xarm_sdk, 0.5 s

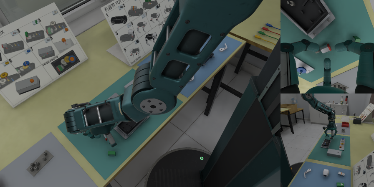R 377 -95 19, 0 0 -100, 41 91 0, 41, tips 0 -29 136, 24 14 136, -25 14 136. Base. Camera 197 265 745, 6 -61 -79, -100 -1 -7
arm.set_servo_cartesian([377.5, -94.8, 19.5, -179.8, -0.2, 156.0])
arm.set_gripper_position(235)
arm.move_thumb(0.0, -29.3, 136.4)
arm.move_index(24.3, 14.0, 136.4)
arm.move_middle(-24.9, 14.4, 136.5)
base.move(0.0, 0.0, 0.0)

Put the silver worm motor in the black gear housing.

arm.set_servo_cartesian([378.6, -95.2, 4.0, -179.8, -0.1, 155.9])
arm.set_gripper_position(159)
arm.move_thumb(0.0, -24.2, 135.6)
arm.move_index(19.6, 11.6, 134.2)
arm.move_middle(-20.2, 12.0, 134.3)
base.move(-0.2, 0.0, 0.0)
